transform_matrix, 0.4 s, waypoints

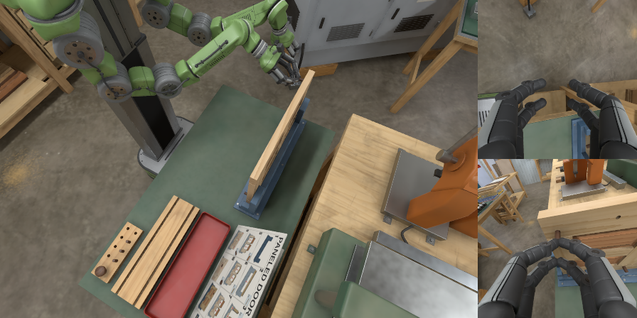R 593 178 280, 87 8 -49, -1 -99 -17, 0, tips 18 -4 146, 18 8 147, -18 5 147, -18 -6 147. L 493 391 171, 26 25 -93, 97 -7 25, 35, tips 19 25 146, 18 -26 147, -18 -26 147, -18 25 147. Base. Camera 712 -497 972, -19 38 -91, 88 47 1
right matrix: 0.498 -0.010 0.867 0.593 -0.154 -0.985 0.077 0.178 0.853 -0.172 -0.492 0.280; gripper: 0.000; thumb: 0.018 -0.004 0.146; index: 0.018 0.008 0.147; middle: -0.018 0.005 0.147; ring: -0.018 -0.006 0.147
left matrix: -0.001 0.966 0.260 0.493 0.966 -0.067 0.251 0.391 0.259 0.251 -0.932 0.171; gripper: 0.035; thumb: 0.019 0.025 0.146; index: 0.018 -0.026 0.147; middle: -0.018 -0.026 0.147; ring: -0.018 0.025 0.147
base: 0.000 0.000 0.000

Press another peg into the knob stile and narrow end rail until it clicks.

right matrix: 0.503 -0.012 0.864 0.596 -0.154 -0.985 0.076 0.178 0.850 -0.172 -0.497 0.278; thumb: 0.018 0.002 0.144; index: 0.018 -0.004 0.142; middle: -0.018 -0.007 0.141; ring: -0.018 0.006 0.141
left matrix: 0.000 0.966 0.257 0.496 0.966 -0.067 0.251 0.391 0.260 0.248 -0.933 0.169
base: 0.001 0.000 -0.001
